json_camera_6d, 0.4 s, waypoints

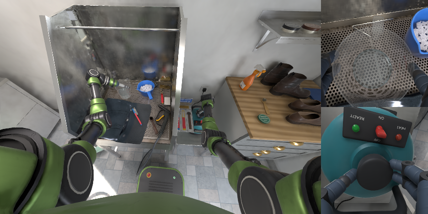R 380 68 995, -16 60 78, -96 8 -26, 50, tips 0 -34 144, 12 31 146, -12 34 146. L -333 -184 911, 22 -1 97, 93 30 -21, 110, tips 0 64 146, 12 -64 147, -12 -62 147. Base. Head 5 55. Camera 1599, 0 -57 -82
{"right": {"position": [0.380, 0.068, 0.995], "rotation": [0.220, 0.793, -0.568, -0.963, 0.084, -0.256], "gripper": 0.050, "thumb": [0.000, -0.034, 0.144], "index": [0.012, 0.031, 0.146], "middle": [-0.012, 0.034, 0.146]}, "left": {"position": [-0.333, -0.184, 0.911], "rotation": [0.291, -0.954, -0.073, 0.930, 0.300, -0.211], "gripper": 0.110, "thumb": [0.000, 0.064, 0.146], "index": [0.012, -0.064, 0.147], "middle": [-0.012, -0.062, 0.147]}, "base": [0.000, 0.000, 0.000], "head": [0.086, 0.960]}

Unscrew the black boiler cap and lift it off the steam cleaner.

{"right": {"position": [0.381, 0.064, 0.997], "rotation": [0.595, 0.659, -0.461, -0.794, 0.391, -0.465], "gripper": 0.036, "thumb": [0.000, -0.003, 0.134], "index": [0.012, 0.009, 0.139], "middle": [-0.012, 0.009, 0.139]}, "left": {"position": [-0.334, -0.181, 0.916], "rotation": [0.294, -0.953, -0.070, 0.929, 0.302, -0.214], "gripper": 0.095, "thumb": [0.000, 0.030, 0.148], "index": [0.012, -0.034, 0.149], "middle": [-0.012, -0.032, 0.148]}, "base": [0.000, 0.000, 0.000], "head": [0.084, 0.960]}
